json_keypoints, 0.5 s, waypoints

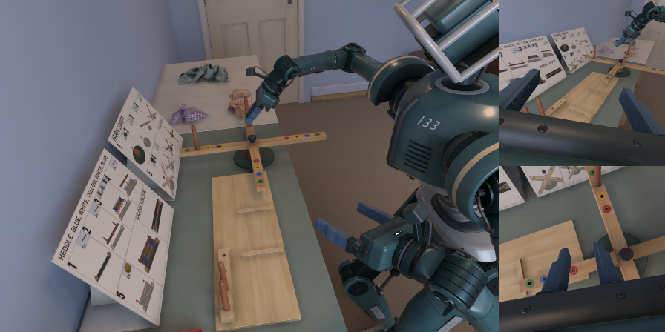R 469 -403 223, 61 -7 -79, -10 -100 1, 32. L 337 208 309, 54 -84 -7, -82 -51 -25, 110. Base. Camera 519 696 786, -3 -82 -57, -99 9 -8
{"right": {"points": [395.7, -394.9, 317.7, 471.7, -377.3, 222.9, 466.6, -429.3, 223.5]}, "left": {"points": [272.4, 308.1, 317.0, 283.7, 174.4, 292.6, 390.8, 240.7, 324.7]}, "base": [0.0, 0.0, 0.000]}

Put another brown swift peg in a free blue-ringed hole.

{"right": {"points": [435.7, -215.5, 306.5, 502.5, -178.5, 210.3, 511.4, -229.9, 210.9]}, "left": {"points": [272.6, 308.2, 316.9, 283.9, 174.4, 292.5, 391.0, 240.8, 324.6]}, "base": [0.0, -0.1, 0.000]}
